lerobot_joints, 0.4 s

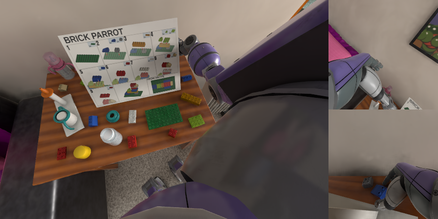R joints 40 28 10 56 76 -51 -5, 571 -355 17, 25 73 -63, 92 -38 -7, 28, tips 15 17 125, 15 77 125, 7 44 75, -10 41 66. L joints 23 54 48 124 90 -75 65, 418 336 464, 40 -83 -39, -90 -43 -4, 96, tips 15 12 123, 21 -106 124, 4 -106 125, -13 -107 122. Torso joints 466. Base. Head -40 66. Camera 116 -38 550, 31 -26 -91, -64 -77 0
{"right_j1.pos": 40.5, "right_j2.pos": 28.3, "right_j3.pos": 10.0, "right_j4.pos": 56.0, "right_j5.pos": 76.3, "right_j6.pos": -51.4, "right_j7.pos": -4.7, "right_grip.pos": 30, "right_thumb_x.pos": 14.7, "right_thumb_y.pos": 17.1, "right_thumb_z.pos": 124.7, "right_index_x.pos": 14.8, "right_index_y.pos": 77.1, "right_index_z.pos": 125.0, "right_middle_x.pos": 6.6, "right_middle_y.pos": 43.8, "right_middle_z.pos": 74.6, "right_ring_x.pos": -10.0, "right_ring_y.pos": 40.7, "right_ring_z.pos": 66.3, "left_j1.pos": 22.7, "left_j2.pos": 53.9, "left_j3.pos": 47.9, "left_j4.pos": 124.0, "left_j5.pos": 90.0, "left_j6.pos": -74.6, "left_j7.pos": 65.1, "left_grip.pos": 100, "left_thumb_x.pos": 15.0, "left_thumb_y.pos": 12.0, "left_thumb_z.pos": 123.1, "left_index_x.pos": 21.1, "left_index_y.pos": -105.6, "left_index_z.pos": 124.2, "left_middle_x.pos": 4.0, "left_middle_y.pos": -106.2, "left_middle_z.pos": 125.3, "left_ring_x.pos": -12.5, "left_ring_y.pos": -106.9, "left_ring_z.pos": 121.5, "t1.pos": 465.6, "forward.pos": 0.0, "left.pos": 0.0, "turn_left.pos": 0.0, "pan.pos": -39.9, "tilt.pos": 66.0}

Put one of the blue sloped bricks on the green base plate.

{"right_j1.pos": 40.9, "right_j2.pos": 27.9, "right_j3.pos": 9.7, "right_j4.pos": 55.7, "right_j5.pos": 76.0, "right_j6.pos": -51.0, "right_j7.pos": -4.6, "right_grip.pos": 24, "right_thumb_x.pos": 14.7, "right_thumb_y.pos": 22.1, "right_thumb_z.pos": 123.7, "right_index_x.pos": 14.8, "right_index_y.pos": 74.1, "right_index_z.pos": 125.0, "right_middle_x.pos": 6.0, "right_middle_y.pos": 43.8, "right_middle_z.pos": 74.6, "right_ring_x.pos": -10.0, "right_ring_y.pos": 40.6, "right_ring_z.pos": 65.9, "left_j1.pos": 22.7, "left_j2.pos": 53.9, "left_j3.pos": 47.9, "left_j4.pos": 124.0, "left_j5.pos": 90.0, "left_j6.pos": -74.6, "left_j7.pos": 65.1, "left_grip.pos": 100, "left_thumb_x.pos": 15.0, "left_thumb_y.pos": 12.0, "left_thumb_z.pos": 123.1, "left_index_x.pos": 21.1, "left_index_y.pos": -105.6, "left_index_z.pos": 124.2, "left_middle_x.pos": 4.0, "left_middle_y.pos": -106.2, "left_middle_z.pos": 125.3, "left_ring_x.pos": -12.6, "left_ring_y.pos": -106.9, "left_ring_z.pos": 121.5, "t1.pos": 465.6, "forward.pos": 0.0, "left.pos": 0.0, "turn_left.pos": 0.0, "pan.pos": -39.8, "tilt.pos": 66.0}
